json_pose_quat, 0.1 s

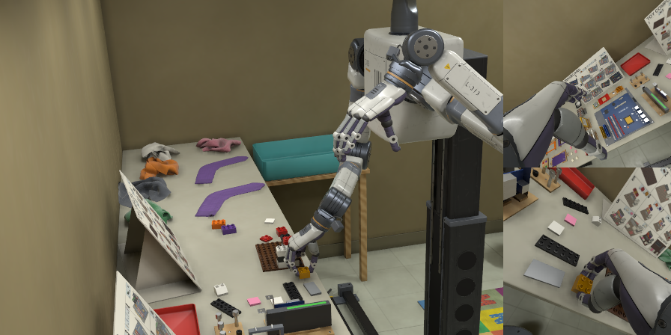R 348 -8 28, 0 0 -100, 100 -7 0, 26, tips 14 26 124, 24 67 125, 6 67 125, -10 40 62, -21 39 56. L 311 451 537, 0 0 -100, -100 0 0, 96, tips 15 12 123, 21 -106 124, 4 -106 125, -13 -107 122, -28 -104 102. Base. Camera 715 1605 948, -14 -93 -34, -98 17 -7
{"right": {"position": [0.348, -0.008, 0.028], "rotation": [0.001, -0.731, -0.683, 0.001], "gripper": 0.026, "thumb": [0.014, 0.026, 0.124], "index": [0.024, 0.067, 0.125], "middle": [0.006, 0.067, 0.125], "ring": [-0.010, 0.040, 0.062], "little": [-0.021, 0.039, 0.056]}, "left": {"position": [0.311, 0.451, 0.537], "rotation": [0.000, -0.707, 0.707, 0.000], "gripper": 0.096, "thumb": [0.015, 0.012, 0.123], "index": [0.021, -0.106, 0.124], "middle": [0.004, -0.106, 0.125], "ring": [-0.013, -0.107, 0.122], "little": [-0.028, -0.104, 0.102]}, "base": [0.000, 0.000, 0.000]}

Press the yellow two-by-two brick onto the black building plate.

{"right": {"position": [0.348, -0.008, 0.058], "gripper": 0.011, "thumb": [0.018, 0.057, 0.112], "index": [0.022, 0.051, 0.120], "middle": [0.005, 0.052, 0.119], "ring": [-0.010, 0.040, 0.060], "little": [-0.020, 0.039, 0.055]}}
